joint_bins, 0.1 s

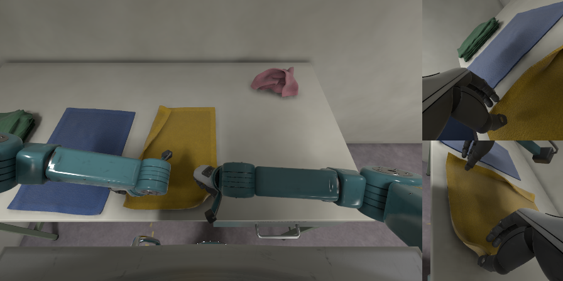R joints 44 23 -87 112 19 -70 48, 314 9 836, -9 -8 -99, 73 67 -12, 28, tips 15 25 125, 21 69 126, 4 69 125. L joints 60 33 -107 113 42 -114 172, 314 244 836, 1 10 -100, -16 -98 -10, 26, tips 15 -26 125, 21 -67 125, 4 -68 125. Torso joints 382. Base. Head 0 57. Camera 114 0 1425, 54 0 -84, 0 -100 0

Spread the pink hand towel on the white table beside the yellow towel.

130 127 128 127 132 127 125 86 128 131 128 128 126 128 128 126 128 129 126 128 126 129 127 126 85 128 125 128 128 131 128 128 130 128 128 128 128 128 128 128
